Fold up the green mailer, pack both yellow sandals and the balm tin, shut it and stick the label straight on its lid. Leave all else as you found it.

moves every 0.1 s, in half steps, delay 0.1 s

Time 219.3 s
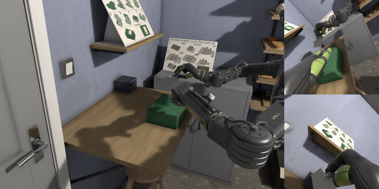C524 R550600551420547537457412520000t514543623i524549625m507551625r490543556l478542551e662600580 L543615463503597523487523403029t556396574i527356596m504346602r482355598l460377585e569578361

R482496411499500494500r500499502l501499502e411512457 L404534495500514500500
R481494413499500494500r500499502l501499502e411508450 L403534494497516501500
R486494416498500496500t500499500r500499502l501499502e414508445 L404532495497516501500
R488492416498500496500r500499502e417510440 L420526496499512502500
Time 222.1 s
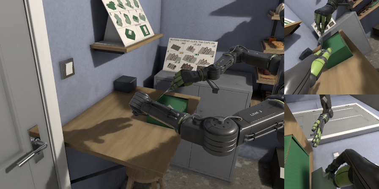C524 R541604516421558523444449435000t514541623i524549625m507551625r490541560l478540554e647575577 L513625461507597521472522407029t556396574i527356596m504346602r482355598l460377585e558583380

R515536495
R518534494
R520536494
R520536494e486524489
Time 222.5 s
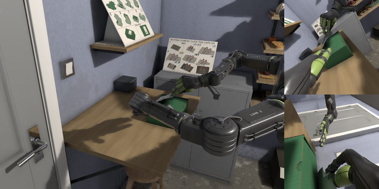C524 R544612514421558523444449435000t514541623i524549625m507551625r490541560l478540554e647582577 L513625461507597521472522407029t556396574i527356596m504346602r482355598l460377585e558583380

R518532494
R511520497
hold
hold
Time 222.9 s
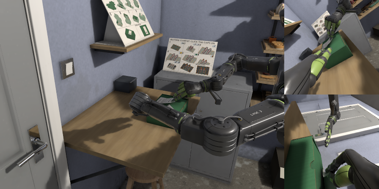C524 R546618513421558523444449435000t514541623i524549625m507551625r490541560l478540554e648587577 L513625461507597521472522407029t556396574i527356596m504346602r482355598l460377585e558583380

hold
R510496499
R517494496
R518500494
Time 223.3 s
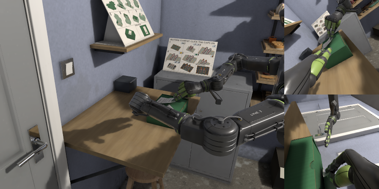C524 R547617513422558523444449435000t514541623i524549625m507551625r490541560l478540554e648587577 L513625461507597521472522407029t556396574i527356596m504346602r482355598l460377585e558583380

R515506495
R511506497
hold
hold
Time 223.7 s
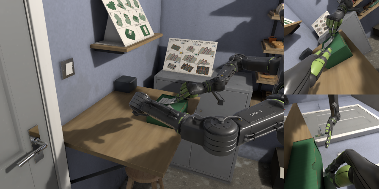C524 R549618512421558523444449435000t514541623i524549625m507551625r490541560l478540554e649588578 L513625461507597521472522407029t556396574i527356596m504346602r482355598l460377585e558583380

R504500500
L507500507
L515504537500504500500
L522510572500508500500
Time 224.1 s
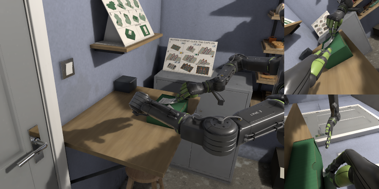C524 R549618512422558523444449435000t514541623i524549625m507551625r490541560l478540554e649588578 L514625462507597521472522407029t556396574i527356596m504346602r482355598l460377585e558583380

L524512587500510500500
L524512590500510500500e479514581
L528514588502508501500e480508579
L530514584501508503500
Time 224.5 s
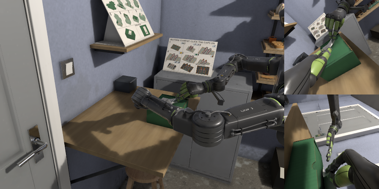C524 R549618512422558523444449435000t514541623i524549625m507551625r490541560l478540554e649588578 L518628481509597521465523409029t556396574i527356596m504346602r482355598l460377585e554585392

L535516580
L537520574
L525532543
L512540512
